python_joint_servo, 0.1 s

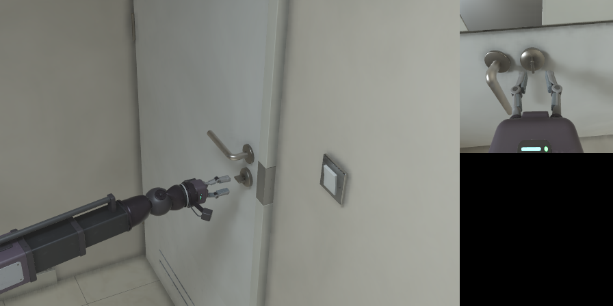R joints -53 110 105 -66 -8 -23, 601 696 1012, 70 71 -6, -4 -4 -100, 30. Torso joints 523. Camera 1056 -788 2200, -24 79 -57, 95 31 3
arm.servo_j([-0.930, 0.110, 0.105, -1.160, -0.147, -0.403])
arm.gripper.move(0.030)
torso.move(0.523)

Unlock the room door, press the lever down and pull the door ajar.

arm.servo_j([-0.930, 0.110, 0.105, -1.322, -0.139, -0.245])
